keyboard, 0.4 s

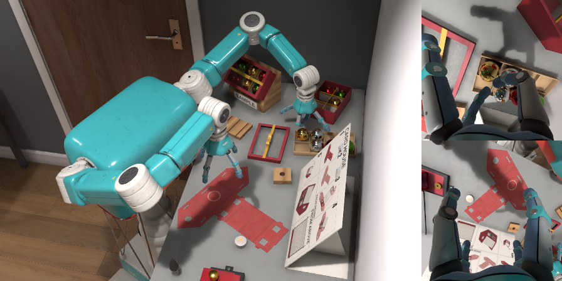R -73 1074 986, 0 100 0, 63 0 78, 126, tips 0 -73 123, 72 0 123, 0 72 123, -72 0 123. L 232 1257 1337, 0 100 0, 58 -1 81, 10, tips 0 11 111, 96 0 108, 0 -12 112, -96 0 108. Base. Camera 1341, -7 70 71, 100 9 0

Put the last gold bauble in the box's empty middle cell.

L> a3 s4 e1
